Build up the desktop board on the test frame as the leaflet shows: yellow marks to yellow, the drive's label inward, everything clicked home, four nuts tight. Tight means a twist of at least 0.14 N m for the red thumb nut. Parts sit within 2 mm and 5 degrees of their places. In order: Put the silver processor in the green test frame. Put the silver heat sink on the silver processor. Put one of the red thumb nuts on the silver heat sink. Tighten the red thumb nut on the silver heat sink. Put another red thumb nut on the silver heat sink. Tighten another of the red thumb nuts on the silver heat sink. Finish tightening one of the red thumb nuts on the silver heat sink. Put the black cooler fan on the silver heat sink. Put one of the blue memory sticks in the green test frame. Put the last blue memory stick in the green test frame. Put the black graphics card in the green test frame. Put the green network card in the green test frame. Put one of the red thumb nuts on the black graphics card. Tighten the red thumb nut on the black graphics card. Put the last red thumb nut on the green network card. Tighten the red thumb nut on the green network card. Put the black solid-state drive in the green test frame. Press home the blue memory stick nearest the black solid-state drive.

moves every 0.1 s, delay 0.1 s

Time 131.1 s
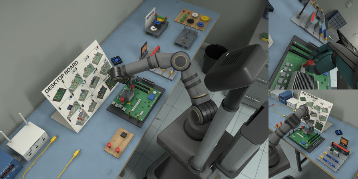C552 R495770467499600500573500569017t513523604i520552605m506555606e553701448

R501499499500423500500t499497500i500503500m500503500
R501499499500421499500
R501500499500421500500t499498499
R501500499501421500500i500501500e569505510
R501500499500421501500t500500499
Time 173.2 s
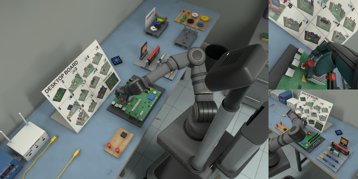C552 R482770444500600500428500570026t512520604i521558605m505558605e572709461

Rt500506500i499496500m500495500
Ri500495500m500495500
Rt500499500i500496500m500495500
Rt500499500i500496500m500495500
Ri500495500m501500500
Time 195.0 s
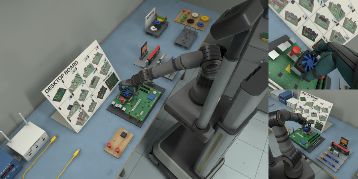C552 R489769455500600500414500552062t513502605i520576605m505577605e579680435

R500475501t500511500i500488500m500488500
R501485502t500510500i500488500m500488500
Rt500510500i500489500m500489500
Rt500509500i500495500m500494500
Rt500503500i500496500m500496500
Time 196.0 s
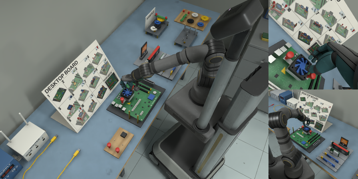C552 R489760454500600500414500552015t513525604i520553605m505553605e583678439

Ri500501501 B452511500
B451512500
B457510500
B469507500
hold
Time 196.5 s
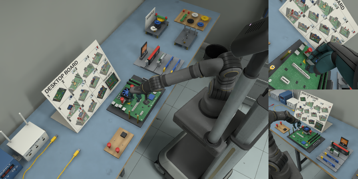C552 R501760433500600501414500552017t513524605i520554606m505554605e594678419

hold
hold
hold
hold
hold
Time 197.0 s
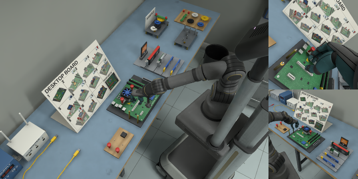C552 R502760431500600500414500552017t513524605i520554606m505554605e596678416

hold
R507500513
R513501525
R522503540e515493525
R528505549e517494518
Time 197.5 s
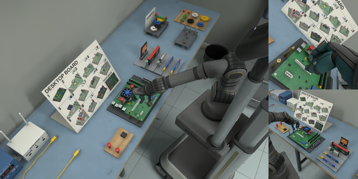C552 R504760435500600500414500552017t513524605i520554606m505554605e597677418

R532507556e517496508
R535507560e515498501
R536506564e513499501
R536505566e510499505
R536504566e507499510
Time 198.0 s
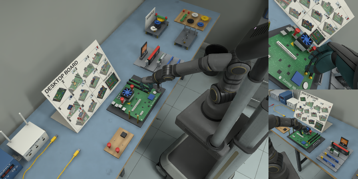C552 R517763456500600500414500551017t513524605i520554606m505554605e603676422

R536504566e505498514
R537505566e501498516
R537505566e497499517
R537505566
R537505565
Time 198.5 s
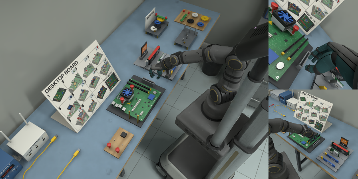C552 R530764481500600500414500552017t513524605i520554606m505554605e605675427

R537506565
R537506565
R536508565500500500500
R536509564e513507549
R532511557e519510550
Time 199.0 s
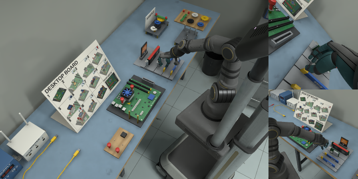C552 R544767505500600500414500552017t513524605i520554606m505554605e604675439

R527512549e524511545
R519509534
hold
hold
hold
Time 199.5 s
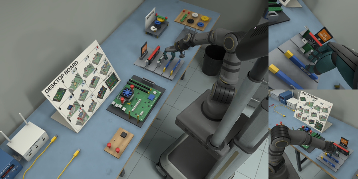C552 R553771520500600499414500552017t513524605i520554606m505554605e610679455

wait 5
R499500500
hold
hold
hold
R500507499
R499514498
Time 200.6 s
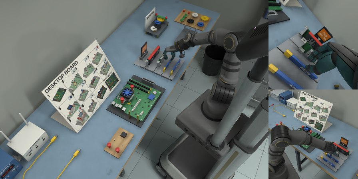C552 R553771521500600500414500552017t513524605i520554606m505554605e610679455

R499520498
R499521499t500503500i500496500m500498501
R500518499t500506500i500494500m500496501
R500514500i500494500m500495500
R500509500t500505500i500493500m500494500
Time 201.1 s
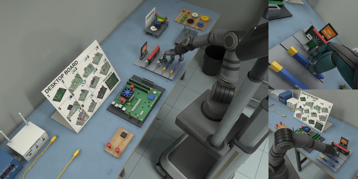C552 R553778520500600500414500552011t513528605i520550606m505551606e612681460

Rt500505500i500493500m500494500
Ri500493499m500494500
Rt500502499i500497499m500498499
Rt500507497i499495498m500497498
Rt501513495i498493497m499496497
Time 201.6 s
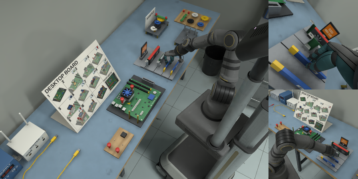C552 R553779520500600500414500552004t513529605i521545606m506546606e613682462

Rt501517494i497491497m499494497
hold
R500498500
R500490500t502515495
R499479500500499501500i498491496e502494487
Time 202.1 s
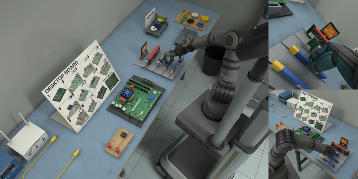C552 R553779520500600500414500552002t513531605i520545606m505546605e613682462

R495465496500495501500e502491479
R489456490500488500500
R478453479500477500500
R467457469500467500500
R458468460500458500500
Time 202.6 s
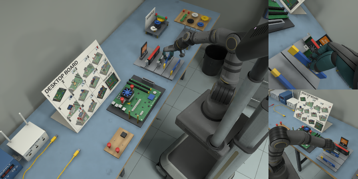C552 R548765516500600500408500539002t513531605i520545606m505546605e612679454

R452480455500452501500e499507520
R450494453500449501500e497514535
R449505452500448501500e491521545
R449514452500448501500e483528550
R449520452500449501500e472533550
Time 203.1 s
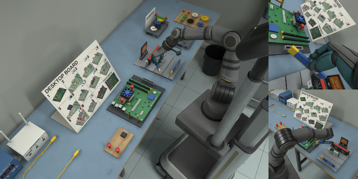C552 R530760499499600500403499477002t513531605i520545606m505546605e611681461

R449523453500450501500e462537546
R451524454501451501500
R457524459501457501500e455541534
R466521466501465500500e460537525
R478515478500477500500
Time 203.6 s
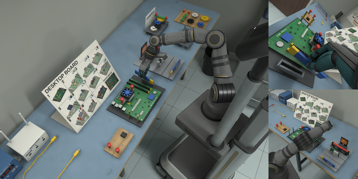C552 R511769482498600500436499423002t513531605i520545606m505546605e598695478

hold
hold
hold
R500500500500500501500
hold
hold
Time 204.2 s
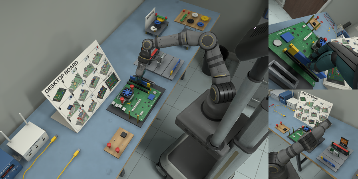C552 R507772477498600500449499414002t513531605i520545606m505546605e591702482

R500500500500501500500
R500501500500502499500
R500502500500503499500
R501503500500503499500
R501503501
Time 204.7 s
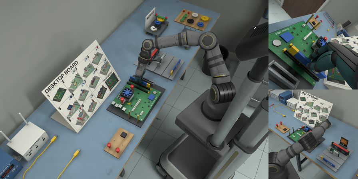C552 R507772477499600500447499415002t513531605i520545606m505546605e591702482

R501504501
R500504501e502506505
R500505500e502508506
hold
hold
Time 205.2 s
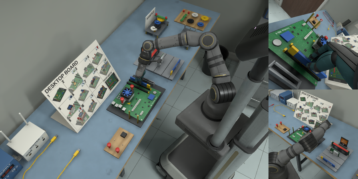C552 R507774477499600500446499416002t513531605i520545606m505546605e591703483

hold
hold
R500502501t502519492i498490496m500492496
Rt504529485i496484493m499487493
Rt505535479i495481490m499484490
R500503501i494480490
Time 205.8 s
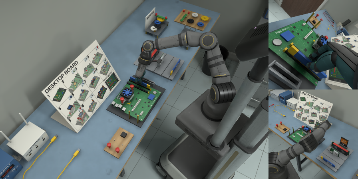C552 R507774477499600500446499416001t513532604i521545606m507546605e592704484

R500504501t505535479m496484490
R500507501m498483490
R500509502
R500511502
R499513502
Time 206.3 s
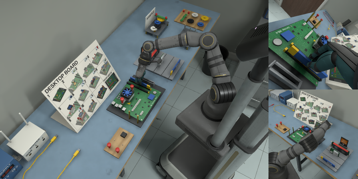C552 R507775477499600500446499416000t513533604i521545606m505546605e592704484

R499514502
hold
R500510502
hold
R500510502
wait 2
R500503502t504531483i495482491m499485491
R500498502t504528485i495483492m499486492
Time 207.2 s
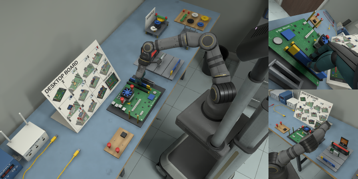C552 R507776477499600500446499416000t513533604i521545606m505546605e591705485

R500497502t504526487i496484493m499487493
Rt503525488i496485493
Rt503524489i496485494m497488494
Rt502523490
hold
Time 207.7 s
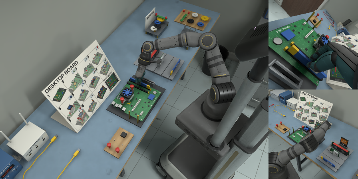C552 R507775477499600500446500416001t513532604i516546606m507546605e592705484

Rt503523490m502489494
hold
Rt504523490
R500501502t502517493i502487494m499492496
R500501502t500507498i501497499m499498499
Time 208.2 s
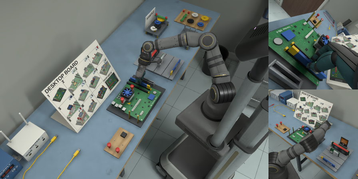C552 R507775477499600500446499416001t512531605i515544606m507545605e592705484

Rt499500500i499501500m499501501
Rt499499499i498502500m499502500
Rt499499500i498502500m499502500
Rt499498500i499502500m499503500
Rt500496500i500506500m500504500
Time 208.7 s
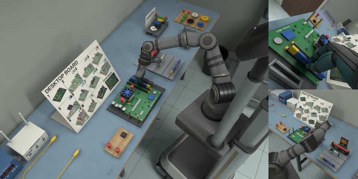C552 R507776478499600500446499416006t512529605i514547606m505547605e592705485

Rt501498500i502505500
Rt501500500i504503500
Rt501501500i504501500
hold
Ri502500500
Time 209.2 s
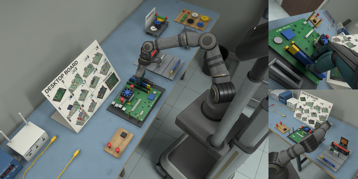C552 R507776478499600500446500416012t512527605i517551606m505551605e592705485

hold
hold
R500490501
R502480502500501500500t500498500i501502500m500502500
R509469506500507500500t500497500i501503500m500503500
R519465511500514500500
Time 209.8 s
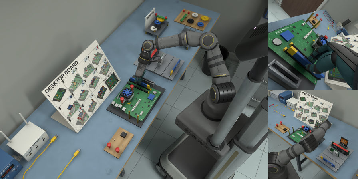C552 R507772478499600500445500416013t512527605i520552606m505552605e592704484

R533475520500526500500e541467481
R545488527499536500500e550464474
R553500532499543499500
R557506535499546499500
R559508536499547499500
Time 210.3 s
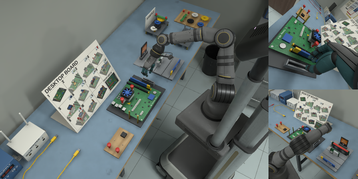C552 R521765487499600500417499444017t512524605i520554606m505554605e607692477

R559508536500547499500
R559509536500547499500
R559509536500547499500
R559509536500547499500e510482457
R558508536500546499500e503484460
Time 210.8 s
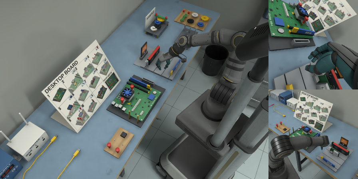C552 R544768500499600500400499503017t512524605i520554606m505554605e621683461

R552507532500542499500e497487467
R544506527500535500500e495491475
R529505518500523500500e495495484
R516503510e496497491
R506501504500505499500e497499496
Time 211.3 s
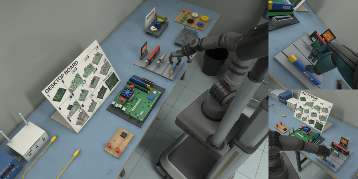C552 R561771511499600500413499549017t512524605i520554606m505554605e622678449

R502500502e498499498
hold
hold
R500507501
R500514501
